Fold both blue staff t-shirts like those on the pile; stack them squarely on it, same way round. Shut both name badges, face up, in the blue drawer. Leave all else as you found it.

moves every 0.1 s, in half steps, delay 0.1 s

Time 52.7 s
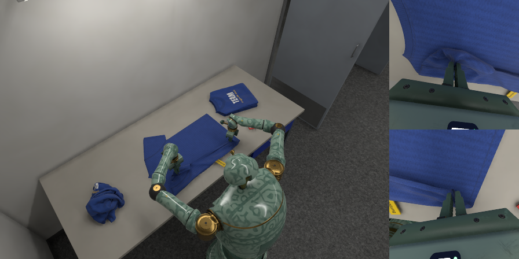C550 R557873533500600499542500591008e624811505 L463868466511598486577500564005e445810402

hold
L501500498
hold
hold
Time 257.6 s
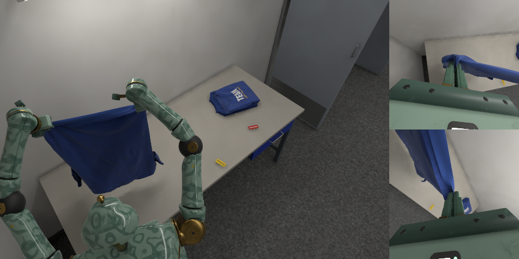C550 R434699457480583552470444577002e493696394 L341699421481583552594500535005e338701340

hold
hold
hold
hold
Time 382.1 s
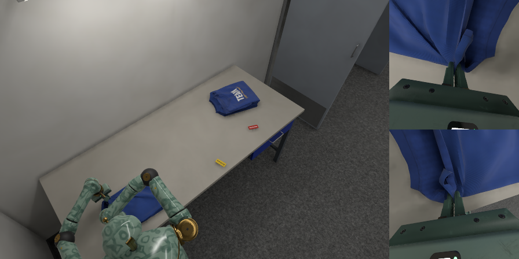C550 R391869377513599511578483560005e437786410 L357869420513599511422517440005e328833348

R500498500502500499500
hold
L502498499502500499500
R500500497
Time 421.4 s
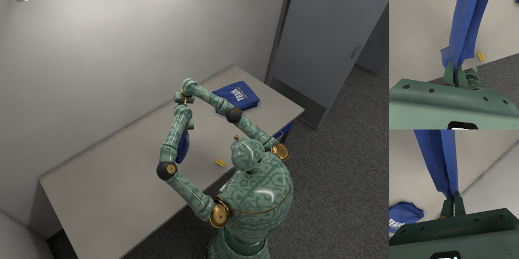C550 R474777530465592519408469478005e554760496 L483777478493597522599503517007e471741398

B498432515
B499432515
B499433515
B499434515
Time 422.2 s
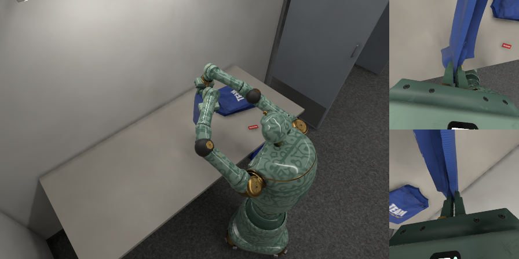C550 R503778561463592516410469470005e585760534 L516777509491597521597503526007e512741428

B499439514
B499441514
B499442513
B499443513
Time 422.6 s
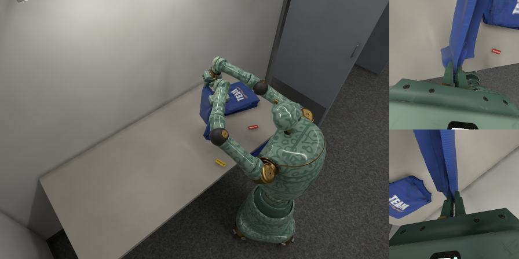C550 R515777575463592514411469466005e599760552 L530777525490597521595503530007e529741443

B499445513
B499448512
B499450511
B499452511
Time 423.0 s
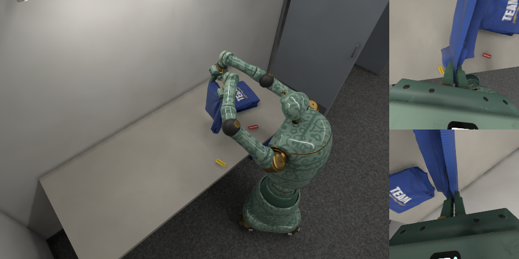C550 R525777589462592513412469463005e609760568 L542777539490597520594503533007e544741457

B499454511
B499456510
B499459509
B499462509
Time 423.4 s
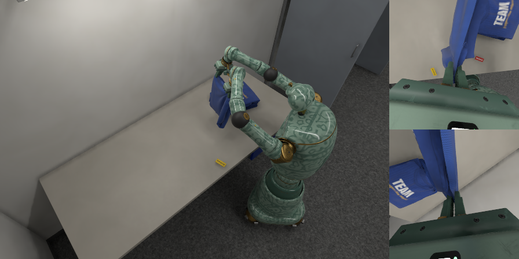C550 R534778600462592512414469460005e618760582 L552777551489597520593503536007e556741469

B499464508
B499467508
B499470507
B499472506
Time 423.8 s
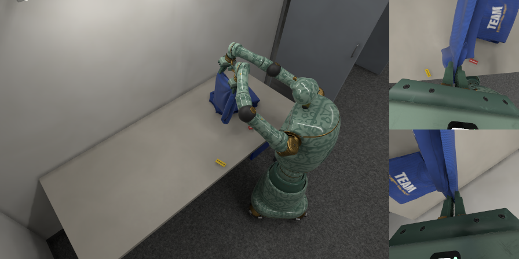C550 R539778609461592511415469458005e624760593 L559777560489597520592503538007e565741478

B499475506
B499478505
B500481504
B500485503
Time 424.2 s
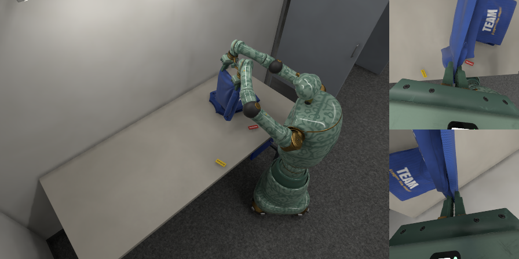C550 R543777615461592510415469457005e629760600 L564777566488597520592503540007e571741485

B500488503
B500491502
B500494502
B499497501
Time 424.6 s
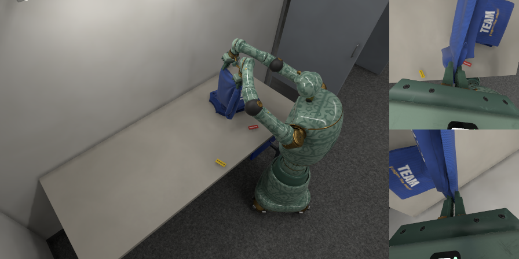C550 R545778617461592510416469456005e630760603 L566777569488597519591503540007e574741488

hold
hold
hold
hold
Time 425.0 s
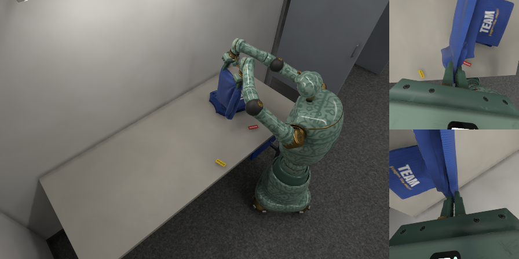C550 R545777617461592510416469456005e630760603 L566777569488597520591503540007e574741488

hold
hold
hold
E487505
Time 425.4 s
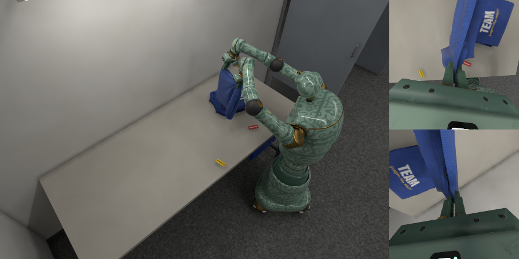C550 R545777617461592510416469456005e630760603 L566777569488597520591503540007e574741488

E464512
E443519
E441520
E459514
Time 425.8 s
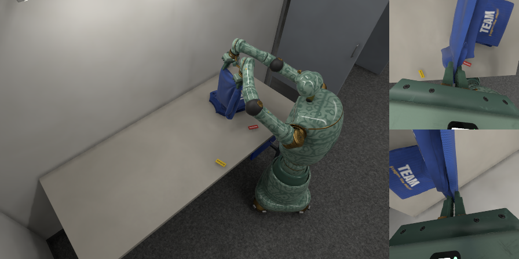C550 R545778617461592510416469456005e630760603 L566777569488597520591503540007e574741488

hold
hold
hold
hold
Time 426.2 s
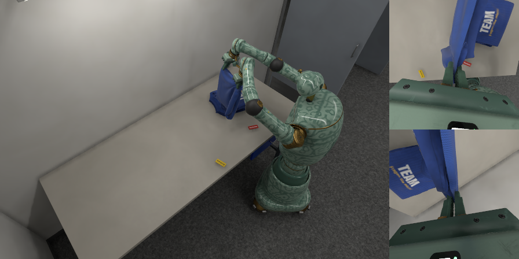C550 R545778617461592510416469456005e630760603 L566777569488597520591503540007e574741488

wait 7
B500493500
B500481500
B500468500
B499461500
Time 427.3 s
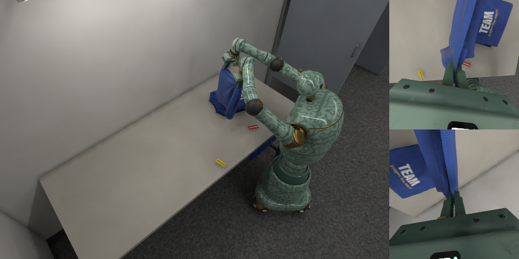C550 R547777621461592510416469456005e634760610 L568777572488597520591503540007e578741494

B499462500
B500472500
B500486500
hold
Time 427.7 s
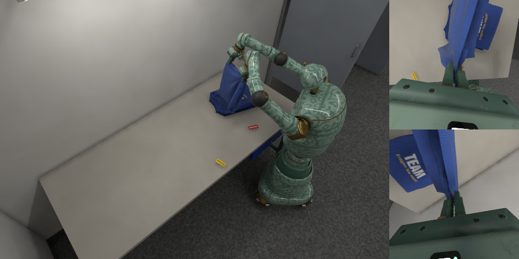C550 R556777635461591510416468456005e641760620 L577777586488597519591503540007e584741504

hold
hold
hold
hold
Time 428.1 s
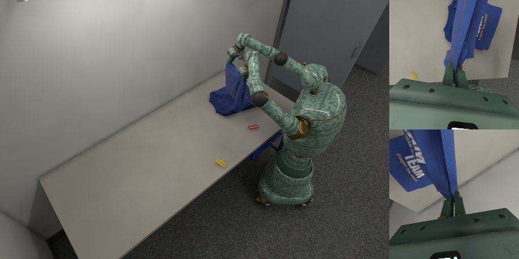C550 R555777633461592510416469456005e641760620 L576777585488597520591503540007e584741504

hold
hold
hold
hold
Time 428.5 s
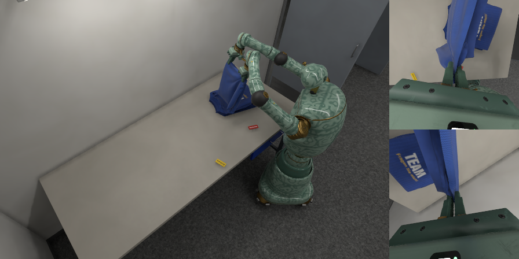C550 R555778634461592510416469456005e641760620 L576777585488597520591503540007e584741504

hold
hold
hold
hold
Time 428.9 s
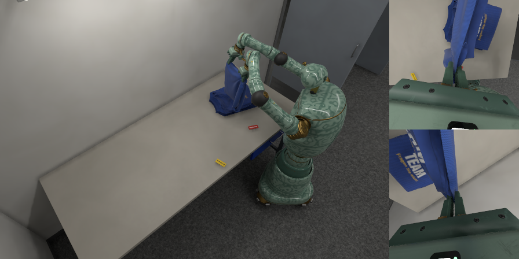C550 R555778634461592510416469456005e641760620 L576777585488597520591503540007e584741504

hold
hold
R520498519501500496500 L522498521501498499500
R539498540500498492500 L542500540501498496500
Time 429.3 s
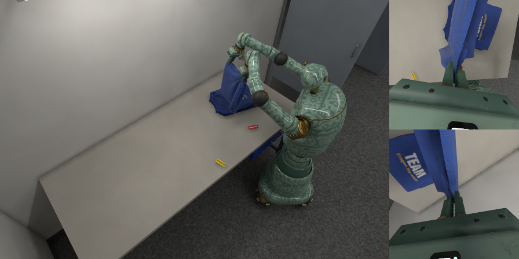C550 R556778634462592510415469456005e642760621 L577777585488597520591503540007e585741506

R548500551500498489500 L551500551500498494500
R545502548500498489500 L549500550
R542500543501498487500 L546500544501498496500
R544500541501498487500 L548502543501496496500
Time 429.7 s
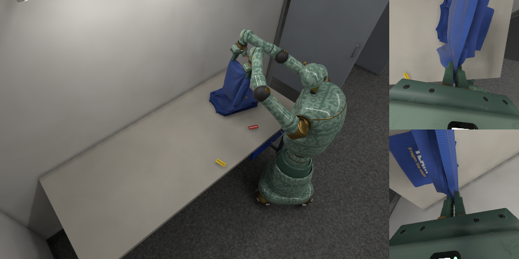C550 R565778644469595510414476455005e645761628 L587778596491598519591500541007e590740516

R544500541500498489500 L546502544501496496500e517514549
R542502543500498489500 L548502545501498496500e513522551
R541500541501498490500 L546502544501498496500e515522551
R542500540503498489500 L545502543503498494500e518520548
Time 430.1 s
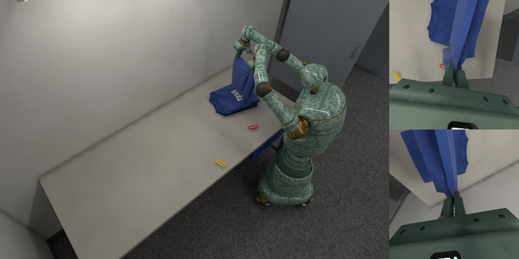C550 R574778654477597509413483454005e648761633 L597778606495598519590496543007e594744527

R542502540501496490500 L546504544508498494500e511524538
R541502541500496494500 L546504544513498493500
R541504541500496494500 L546504544515500493500
R542506543500498494500 L548504543517500491500
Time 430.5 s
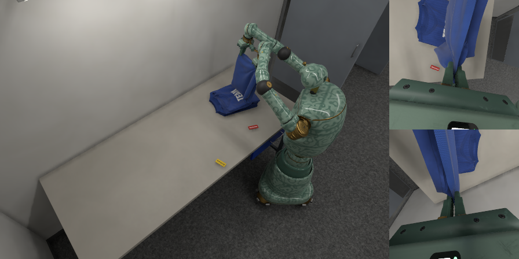C550 R583779663482598509413489452005e653762639 L607779615499597525589489544007e597748534

R542506540500498494500 L548506543517500491500
R541506539500496494500 L545506543515500493500
R538508536500496494500 L545506540515500493500
R535510533500496494500 L542508537517500491500
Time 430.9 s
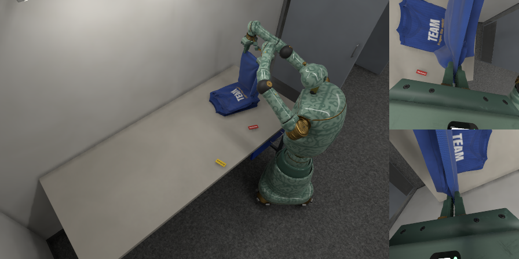C550 R591781672486599508414492450005e658764645 L617781625505593536588479542007e599750538

R530508526 L536510532517500491500
R527508523501498496500e522500518 L533508526517500491500
R525510521500496494500e522498512 L529510522513502493500
R523512516e517504517 L526512519510502493500
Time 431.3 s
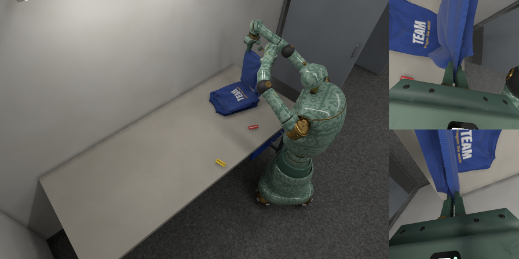C550 R598783678489599508415495448005e662765649 L624783632511588546587469539007e598754540

R520516514499498499500e519512518 L523514516508500494500
R517518514499498499500e517512517 L522518515508500494500
R514518511500498497500 L520520514507502493500
R514518508500498497500 L517520511507502493500
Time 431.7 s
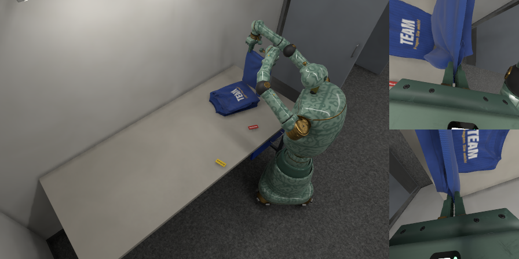C550 R602787681490599507415495447005e666767653 L629787636515585551586463536007e597757541

R511522505500496497500 L516520507508500494500
R510522504 L513520504508500494500
R504512501 L507512501506502494500
hold
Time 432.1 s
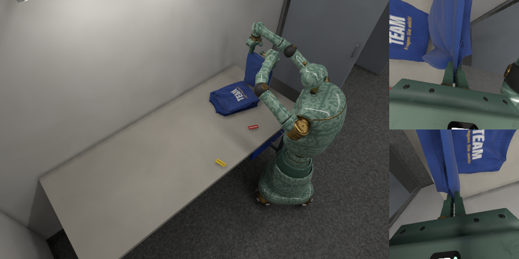C550 R604792683492599507416497445005e668770655 L632792638519581555584457533007e595761541

hold
L501498499
hold
hold
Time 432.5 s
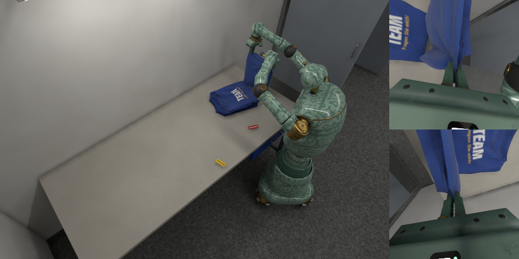C550 R604792683491599507416497445005e668770655 L632792638520581555584457533007e594761541

E493500
E479500
E469500
E473500
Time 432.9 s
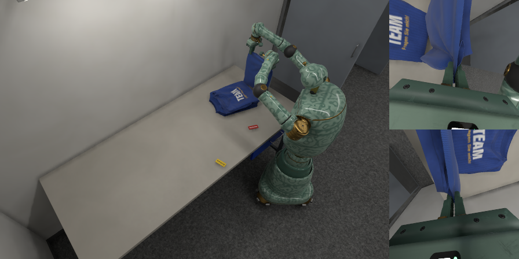C550 R604792683491599507416497445005e668770655 L632792638520581555584457533007e594761541

hold
hold
hold
hold
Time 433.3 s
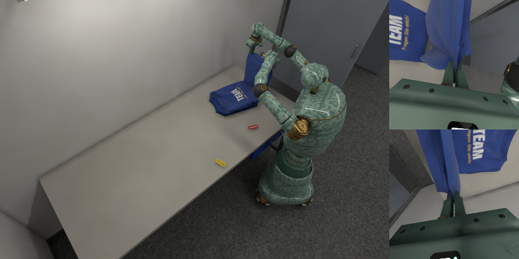C550 R604792683491599507416497445005e668770655 L632792638520581555584457533007e595761541

hold
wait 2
R499508502498498499500 L497508500
R495518504 L495518504500498500500
R490524503 L494522505498498499500
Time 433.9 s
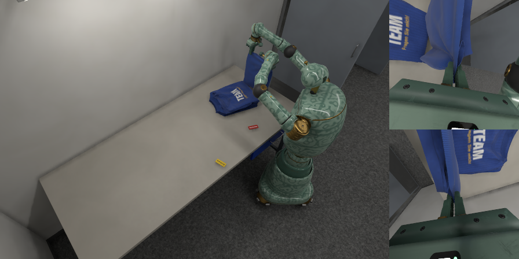C550 R603794683492600506417497445005e667771655 L631794638520581555584457533007e594762541

R489522502500498497500 L492522504
R489522502 L492524501
R486522499 L490524500500498500500
R485522496 L486522499496496502500
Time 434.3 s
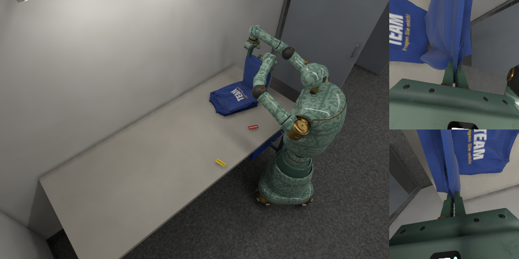C550 R600799684493600506417498444005e664774654 L629799639520581555583457534007e593766542

R482522494 L482522497489498504500
R477524491500502500500 L477524491487498508500
R474526488 L471526486487498508500
R471524486500502503500 L467524481488498506500
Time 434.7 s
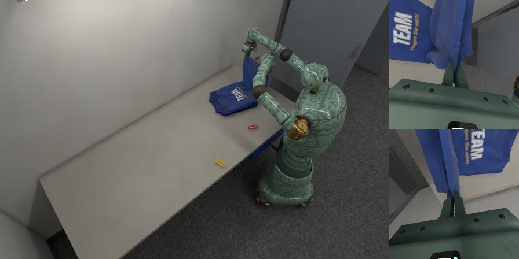C550 R595805682493600505416497445005e660777651 L624805638515587547584464539007e594766543

R470524483500502503500 L464524478488498506500
R470524483 L465526479487498508500
R472524484500502500500 L466526482487498508500
R471526486502504501500 L467526483487500508500
